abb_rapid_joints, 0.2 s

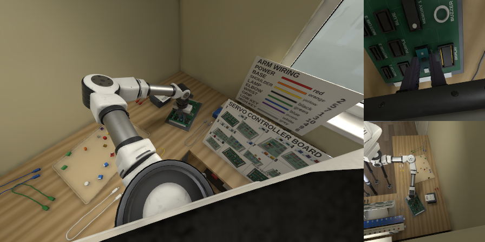R joints -28 101 118 103 85 61 -31, 706 -147 43, 0 0 -100, -64 -77 0, 18. Torso joints 688. Base. Head -15 55. Camera 240 -19 689, 55 -15 -82, -26 -97 0
MoveAbsJ [-28.3,100.7,117.6,103.3,85.4,60.8,-31.4], vmax, fine, tool0;
g_MoveTo 17.8;
Set_torso [688.1];
Set_base [0.0,0.0,0.0];
Set_head [-15.0,54.9];

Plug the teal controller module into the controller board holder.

MoveAbsJ [-28.4,100.8,117.5,103.4,85.3,60.9,-31.4], vmax, fine, tool0;
g_MoveTo 32.8;
